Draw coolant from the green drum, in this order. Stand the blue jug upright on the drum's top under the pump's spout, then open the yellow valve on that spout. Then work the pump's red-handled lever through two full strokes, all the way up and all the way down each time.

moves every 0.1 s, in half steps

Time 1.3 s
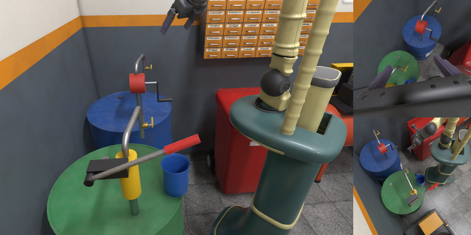C532 R497539461454577544570501572110e598492460

hold
R503502505500506500500
R506508511502516502496
R510516522505530503500
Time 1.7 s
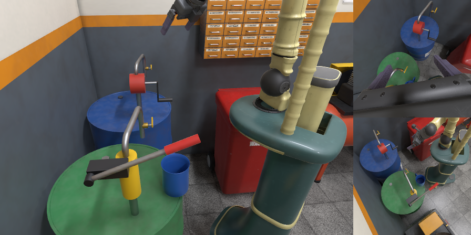C532 R497540462457576548575501566106e597492459

R516526530505544503494
R521534535507554504500
R525540538507560504496
R525544536507564504500
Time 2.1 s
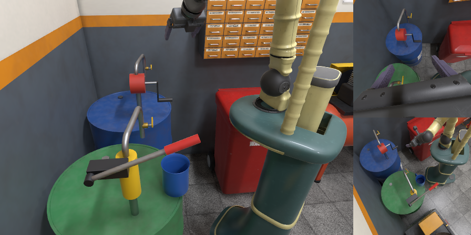C532 R502548470479573565595501530099e590493457

R526550532510564502497
R527554526508564500500
R528556524508564500496
R528558520506566499500
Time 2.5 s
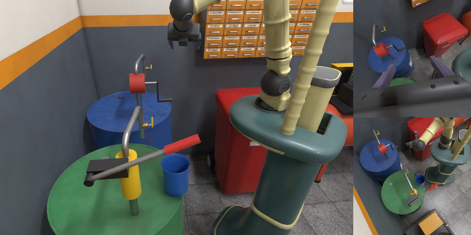C532 R508560476512568572598501483092e575495453

R527560516506566499497
R524564511506564499500
R525568509506564499496
R523568505505564497500
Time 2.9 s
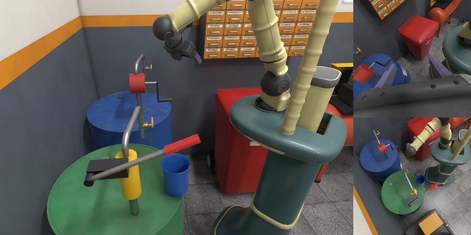C532 R513572478542566563582502443085e559501451

R522570503503564496497e427538495
R518572500502564498500
R517572495502564498496
R516574493503564496500
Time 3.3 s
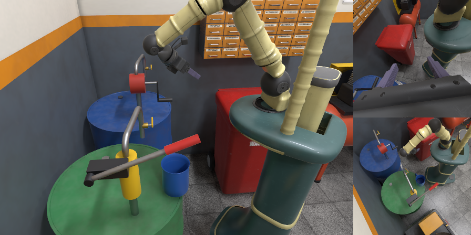C532 R517589477571563533541502409078e544510451

R512576490503564496497
R509576488500564498500
R507576485500566500496
R506576483500566500500
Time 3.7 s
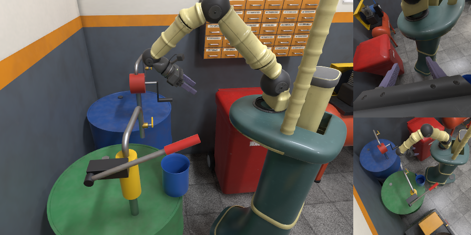C532 R519604475579561501500503400071e531520457

R502576482500564498497
R496576479500564498500
R492576478500564500496
R490576478500566500500e472540535
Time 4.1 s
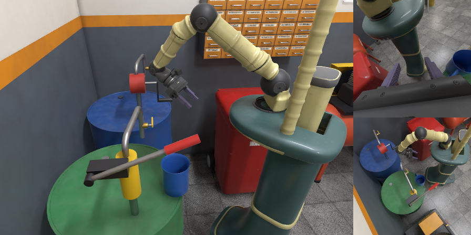C532 R518623470570560460448503415064e523529466

R486572477500564500496
R483572476500564502500
R478570477500566502496
R476568477500566502500
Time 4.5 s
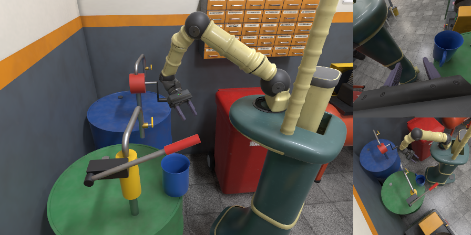C532 R513638465543559431414504449056e519537474

R472564476500564502496e488528536
R468562475499564504500e489526532
R464558476499564504500e492526531
R464552478501560504500
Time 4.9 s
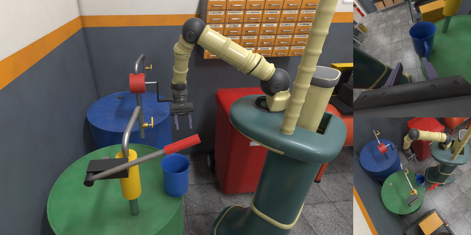C532 R507650461510559420401502489052e516543481

R467542481501554504496
R473530484501542504500
R480520490502530502500
R487512493502518500500
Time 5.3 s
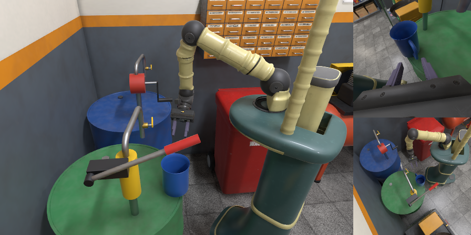C532 R501658457482559422403500523048e516547486

hold
hold
hold
R494514491
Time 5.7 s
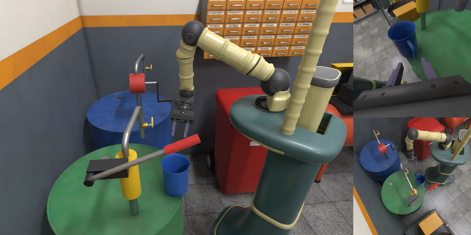C532 R500658457481560422403500524048e516547486

R488530477500498502500
R483546464
R478554459500496500500e472552476
R479554455e472554468
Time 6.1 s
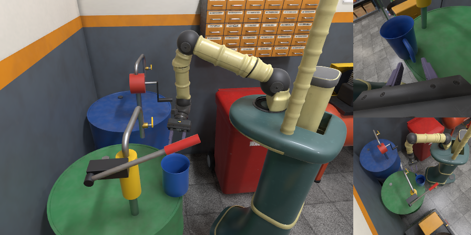C532 R496669449483559421402500522048e511555483

R481550453500498500500
R485544454
R489538457
R492528461
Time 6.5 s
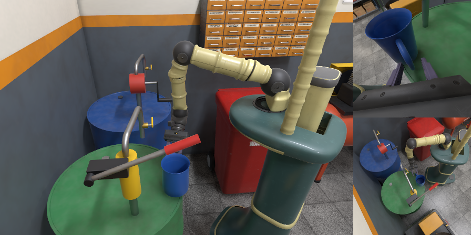C532 R493678439483559421402500521048e507564477

R494522470
R497512483
hold
hold
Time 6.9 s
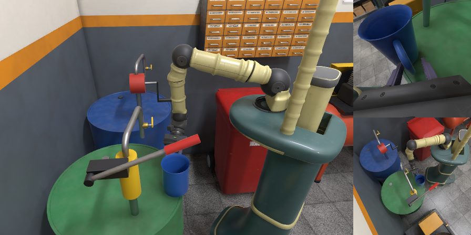C532 R492680436483559421402500521048e506567475

R500498500500500500460
R500498500500500500460
R500500500500500500460
hold
hold
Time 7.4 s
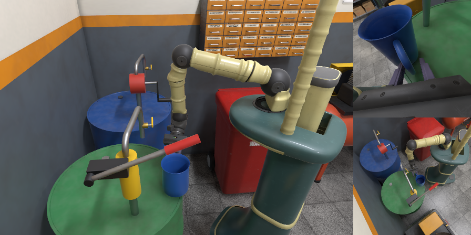C532 R492680436483559421402500521029e506567475

R500498500500500500461
hold
hold
hold
R500490500
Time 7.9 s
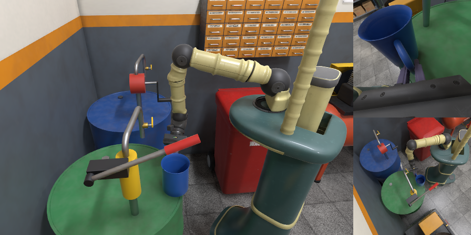C532 R492680436483559421402500521014e506567475

R500482500
R500478500
R500480500
hold
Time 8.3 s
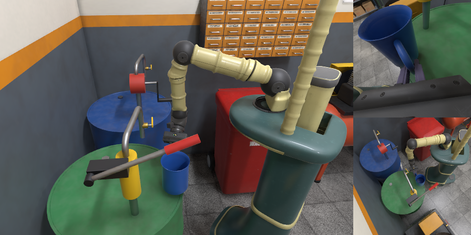C532 R492676437483560422402500521014e507563475

R502496500
hold
hold
R485498513498506500500
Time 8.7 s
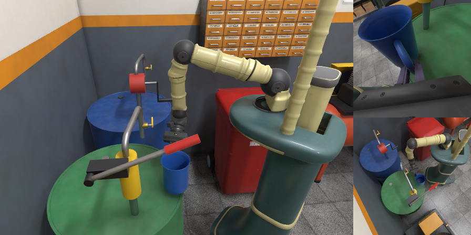C532 R492676437483560422402500521014e507563475

R468500528498516500500e501502513
R449500547500526500500e502504519
R434500560500532500500
R429498567500536500500
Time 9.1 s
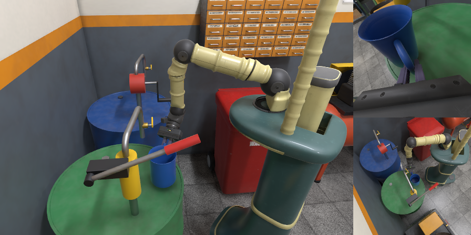C532 R480676448468559426409501541014e508564480

R426500570500538502500
R429502567500536502500e504508527
R439508559500532500500e501514516
R462518537500522500500
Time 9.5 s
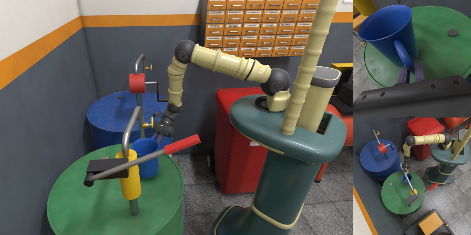C532 R466677461450559437421500562014e509565486

R482524519
R495516505500504500500
hold
hold
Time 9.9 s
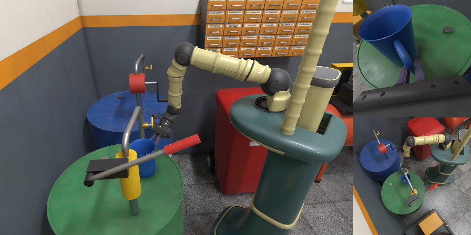C532 R465680463449559438423501564014e508569487

R500500498502500500535
hold
R500500500
hold
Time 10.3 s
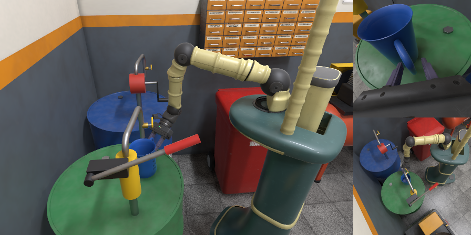C532 R465680462448560439423500564049e508569487

R504498503
R510488512
R520474523500500502497
R532454533
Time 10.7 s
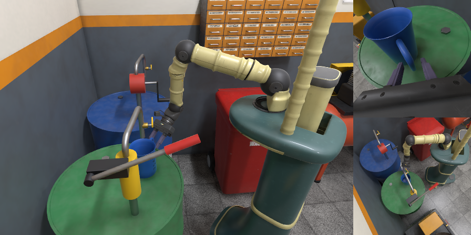C532 R467677465448559439424500564046e509566488

R540436535498504500486
R529418516498512500500e529418500
R519406488500518500486e532406476
R510402469500520500500e536402465
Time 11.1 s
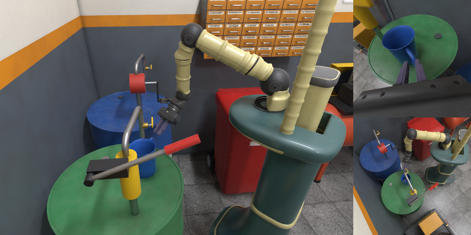C532 R473658467442559444430500572018e515549489

R510400461500520502490e542404458
R508406469500520502500e546410456
R505418477498518502495e545422460
R502438482498514500500
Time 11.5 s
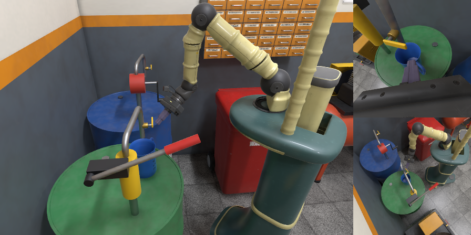C532 R475639461434558452441500581000e525530479

R501458486500510500500
R501478494
hold
hold
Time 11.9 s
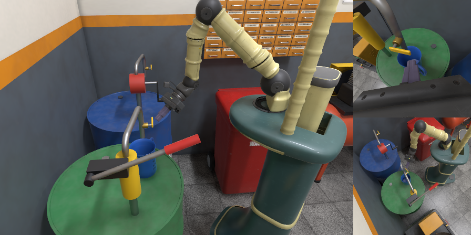C532 R475635460433558454444500583000e529525477

R500500498
R499502494
R488510487
R477518481
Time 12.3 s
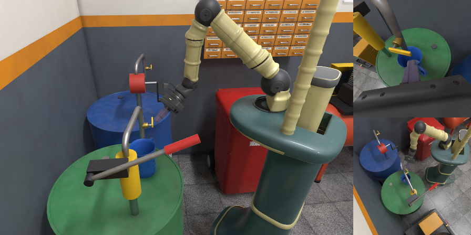C532 R474636459433558454444500583000e528526476

R474516478
R476506479
R486484487
R495468495
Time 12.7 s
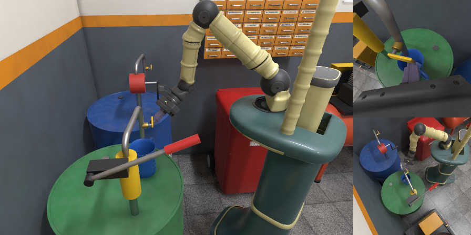C532 R470637455433558454444500583000e526527474

R495458493
R495460487
R494462478
R492466472
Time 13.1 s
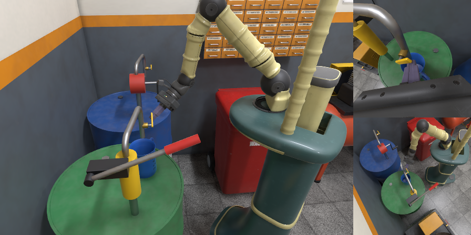C532 R470630453433559455444500583000e531521472

R491472465
R491478463
R495486464
R498492471
